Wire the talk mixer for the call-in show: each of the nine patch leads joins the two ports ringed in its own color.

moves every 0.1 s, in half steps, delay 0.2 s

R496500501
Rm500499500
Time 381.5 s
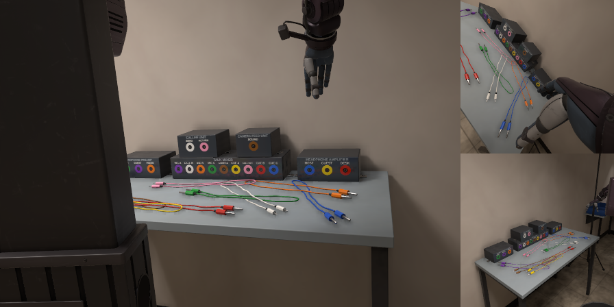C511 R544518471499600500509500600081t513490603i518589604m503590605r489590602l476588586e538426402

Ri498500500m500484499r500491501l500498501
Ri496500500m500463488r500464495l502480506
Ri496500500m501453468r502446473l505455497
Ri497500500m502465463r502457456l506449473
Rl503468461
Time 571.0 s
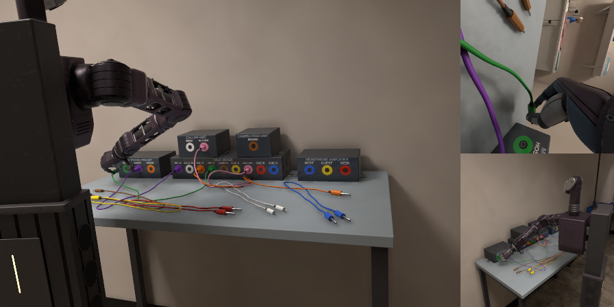C511 R376585619491563577401500489005t514526605i513548606m506538553r492535548l482535543e453524559

R498492497500512500500
R496486495500524500500t501511497i502490496
R498480494500534500500e492500503
R498480491499538498500
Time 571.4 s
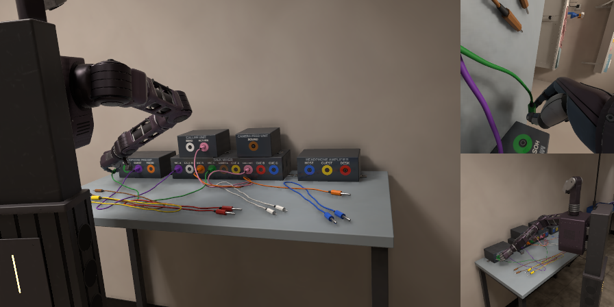C511 R377584619498563578400500497005t513526604i513548606m506538553r492536547l482535543e453524558

R500480493499540498500i501489496
R503490490500540500500
R506500491500536500500
R506512495500528500500
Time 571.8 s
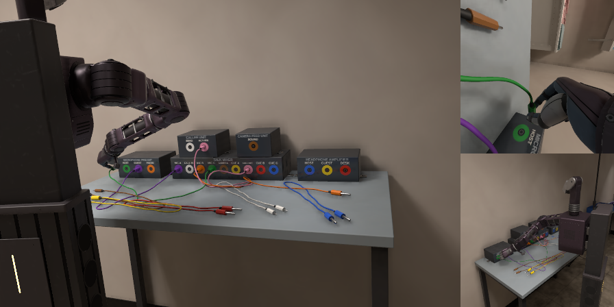C511 R378581617519564575403500525005t513526604i513548605m506538553r492536547l482535543e450525559

R507522502500520500500
R505524506502512499500
R502516506
R502510503
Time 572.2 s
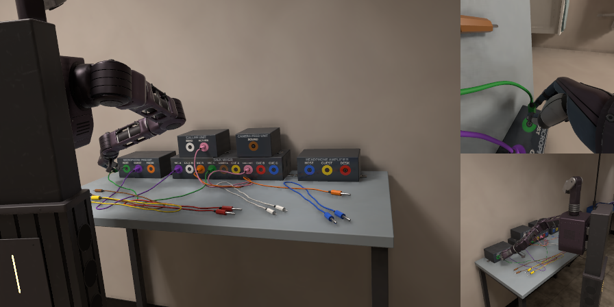C511 R380584617530564571408500539005t513526604i513548605m506538553r492536547l482535543e447530558

hold
Rt500512496
hold
hold
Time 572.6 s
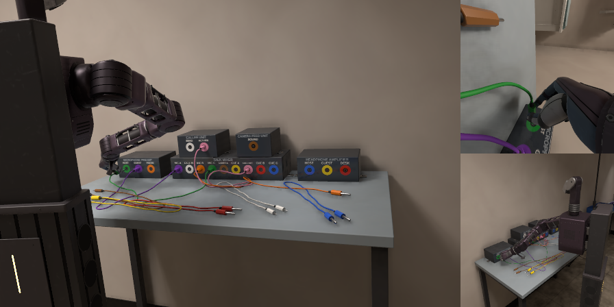C511 R380586618531563571408500540005t513526604i513548605m506538553r492536547l482535543e447531558

R498498501497496500500
R501498504497494500500
R502498509498492501500
R503500510497494502500
